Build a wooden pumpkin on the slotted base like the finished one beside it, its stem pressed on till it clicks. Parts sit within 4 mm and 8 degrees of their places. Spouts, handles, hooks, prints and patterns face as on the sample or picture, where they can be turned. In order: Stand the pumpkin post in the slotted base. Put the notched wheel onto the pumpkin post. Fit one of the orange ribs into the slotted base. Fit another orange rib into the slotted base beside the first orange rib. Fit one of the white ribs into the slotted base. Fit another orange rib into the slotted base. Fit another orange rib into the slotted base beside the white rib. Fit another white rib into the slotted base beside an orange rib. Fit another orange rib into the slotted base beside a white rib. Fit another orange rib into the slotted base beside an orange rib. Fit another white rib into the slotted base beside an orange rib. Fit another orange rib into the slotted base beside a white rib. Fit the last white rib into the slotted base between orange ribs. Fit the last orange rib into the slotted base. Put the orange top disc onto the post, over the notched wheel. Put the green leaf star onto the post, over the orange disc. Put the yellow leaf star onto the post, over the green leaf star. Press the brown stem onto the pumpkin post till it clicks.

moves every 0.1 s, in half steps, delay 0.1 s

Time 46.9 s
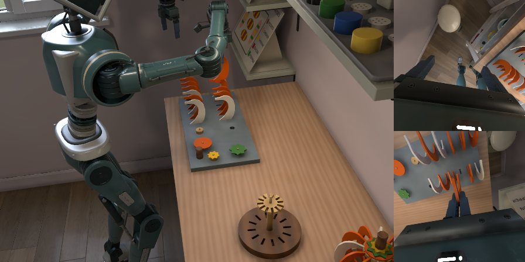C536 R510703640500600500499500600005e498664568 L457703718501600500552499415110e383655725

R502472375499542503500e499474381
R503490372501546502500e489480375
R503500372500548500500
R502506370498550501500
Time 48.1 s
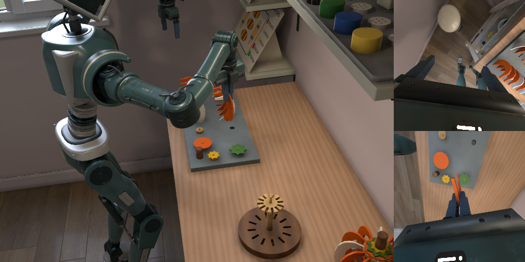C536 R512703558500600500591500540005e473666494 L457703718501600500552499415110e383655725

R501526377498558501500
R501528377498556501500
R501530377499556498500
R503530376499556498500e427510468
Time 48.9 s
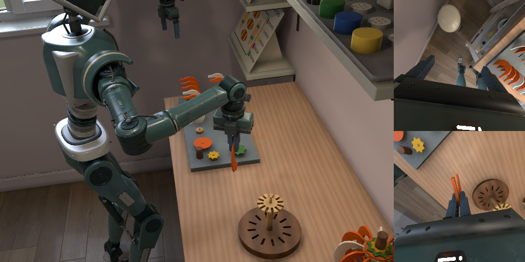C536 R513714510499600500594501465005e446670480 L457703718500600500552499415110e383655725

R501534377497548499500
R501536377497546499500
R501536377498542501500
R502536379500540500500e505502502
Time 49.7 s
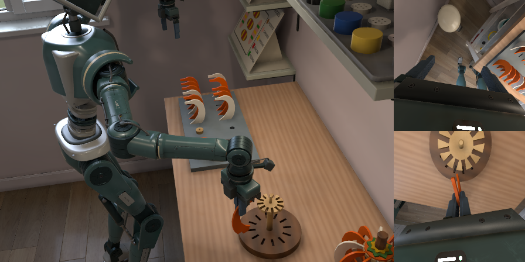C536 R514729460499600500555501417005e442671478 L457703717500600500552500415110e383655725

hold
R500500500500500500500
hold
R504500503
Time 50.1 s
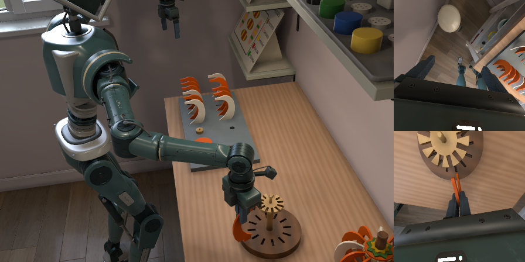C536 R514730456499600500553500415005e443671479 L457703718501600500552500415110e383655725

R516500510
R528500519
R531504520501500502500
R524506517
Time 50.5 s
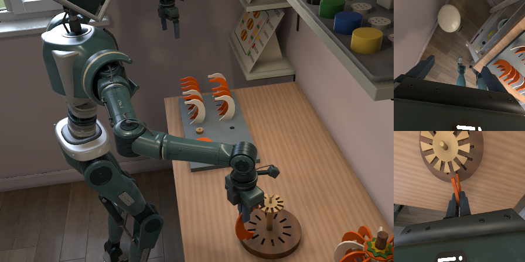C536 R518730459499600500553500415005e448671480 L457703718500600500552500415110e383655725

R516508510
R506508503
R500510500
R500514500
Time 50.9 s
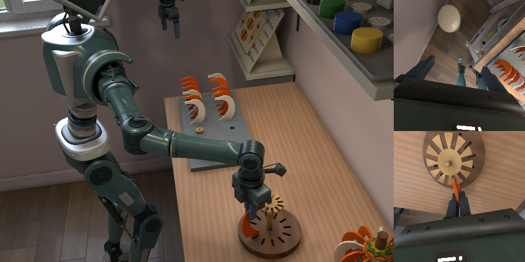C536 R521732461499600500553501415005e450670481 L457703718500600500552500415110e383655725

R500514500
R500512500
R500510500
R500508500
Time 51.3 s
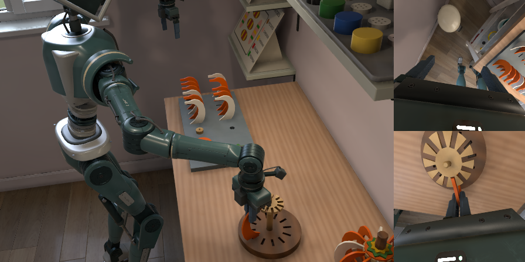C536 R521734461499600500553501415005e450670481 L457703718500600500552500415110e383655725

hold
R500502500
hold
hold
R500500500500500500515
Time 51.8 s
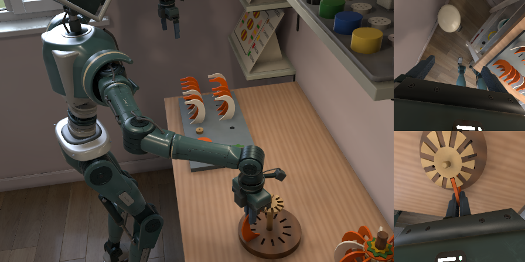C536 R521735461499600500553501415005e450670481 L457703718500600500552500415110e383655725

hold
hold
hold
R500496500
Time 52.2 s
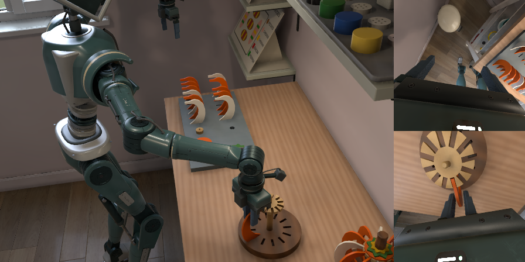C536 R521735461499600500553501415020e450670481 L457703718500600500552500415110e383655725

R500478500
R499454503502500499507
R500420509502496499500
R498398522500488500500e495500498
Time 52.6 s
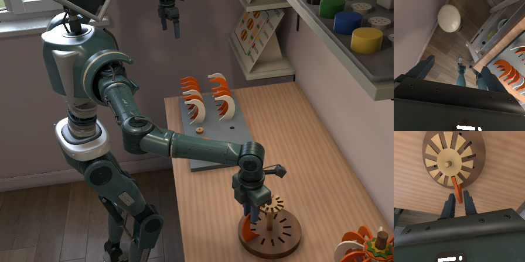C536 R521731461499600501553501415025e450670481 L457703718500600500552500415110e383655725

R498408560500478500500
R496434597500468500500
R495460620500460500500
R492478628500456500500
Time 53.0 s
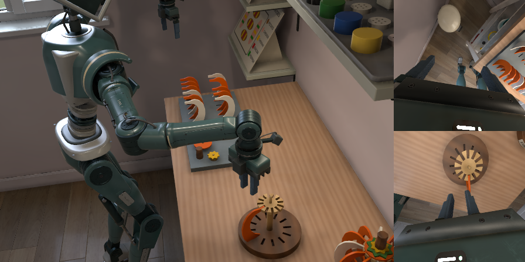C536 R520712472500600500565501424027e447670480 L457703717500600500552500415110e383655725

R492488631501454502500e509502504
R494494632501452502500e520504508
R495498633501448502500e528500510
R494502632502446499500e534496514
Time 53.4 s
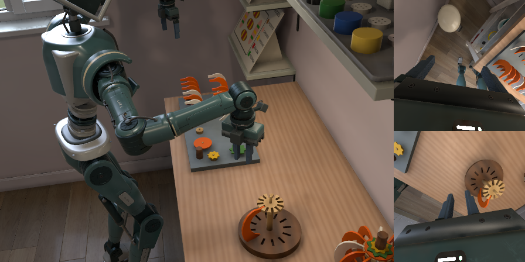C536 R519709499499600500586500449027e448670480 L457703717500600500552500415110e383655725

R493504630502446499500e543496518
R493506630501444502500
R493508630501442502500
R493508630503442501500
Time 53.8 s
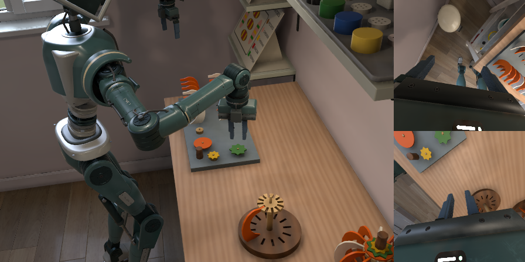C536 R517710529499600499600501492027e461669486 L457703717500600500552500415110e383655725

R492508628502442499500
R492510626500442500500
R493512625500442500500
R493512625500442500500e570490569
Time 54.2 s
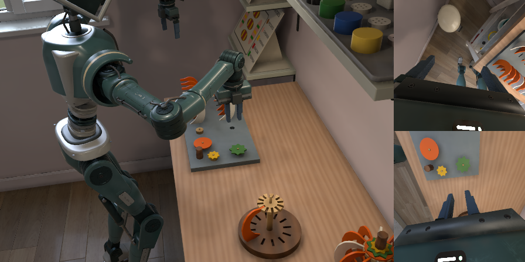C536 R515712556500600499594501534027e476667497 L457703717500600500552500415110e383655725

R493512625502442499500
R493512625502442499500
R493516625501444502500
R494516627500444500500
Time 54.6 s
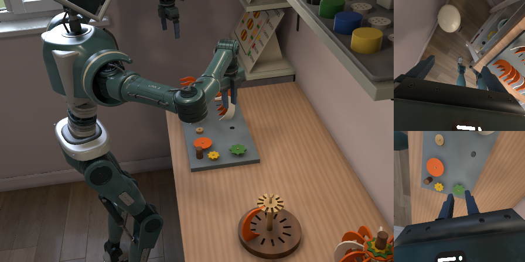C536 R513714582500600499571501570027e490666516 L457703717500600500552500415110e383654725

R492516628502446499500
R492514626502448499500e539498613
R492516626500450500500e530500613
R493516625500450500500e520500616
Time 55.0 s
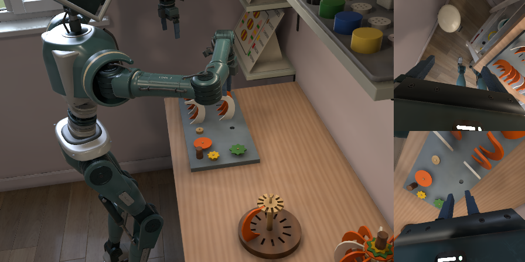C536 R512717606499600499543501590027e497667533 L457703718500600500552500415110e383655725

R494518627502452499500
R494520627502456499500
R492518626502460499500
R492518619500464500500
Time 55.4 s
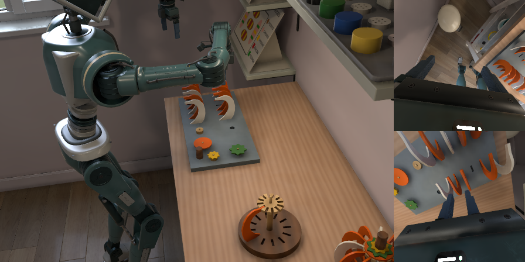C536 R511721633499600499509501600027e500667559 L457703718500600500552500415110e383655725

R495516595502474499500
R498512564502484499500
R500506530
hold
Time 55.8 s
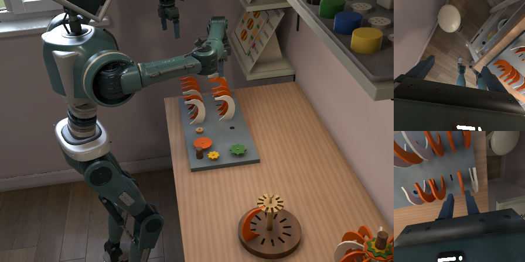C536 R509724653499600499489500599027e495669580 L457703718500600500552500415110e383655725

R502500499
R502500499500500500500
hold
hold
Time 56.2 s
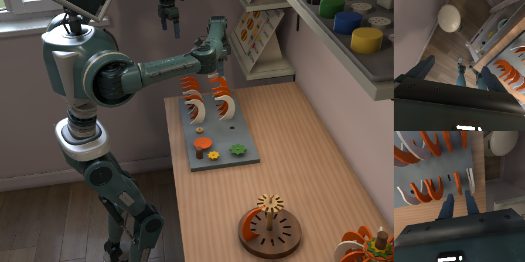C536 R509725654499600500488500599027e495669581 L457703718500600500552500415110e383655725

R500520500
R500542500500500500495
R502554499
R503552501
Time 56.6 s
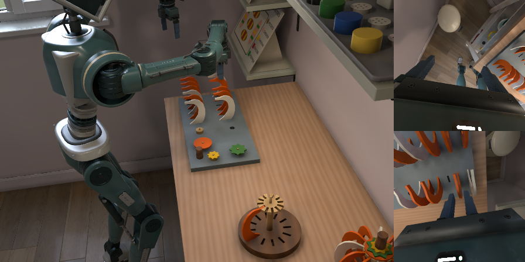C536 R509730654499600499488500599022e494671582 L457703718500600500552500415110e383655725

R500538500
R498522501500500500478
R500508500
hold
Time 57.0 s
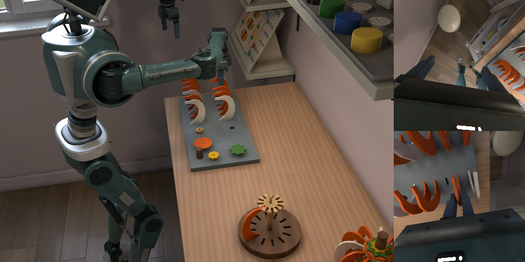C536 R509737654499600499488501599006e494676582 L457703718500600500552500415110e383655725

hold
R500496500
R500480500
R500454500
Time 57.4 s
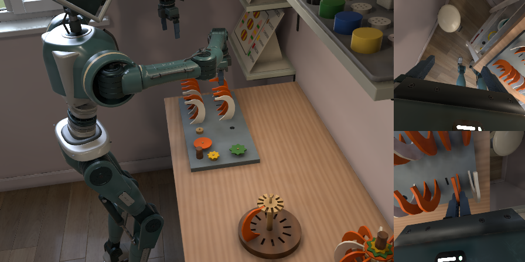C536 R509736654499600499488500599005e494675582 L457703718500600500552500415110e383655725

R501420497500508500500
R500394491500516500500
R499384471500528500500
R498390449500538500500
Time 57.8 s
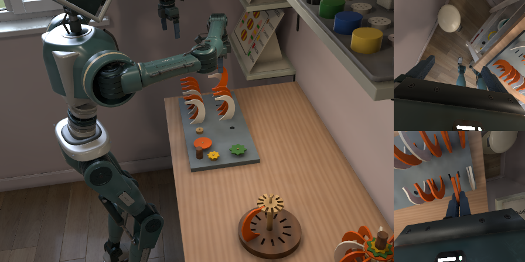C536 R509719653500600500496500600005e495668581 L457703718500600500552499415110e383655725

R500408423500544500500
R501428402500548500500
R501452389499550503500
R500468383499554503500
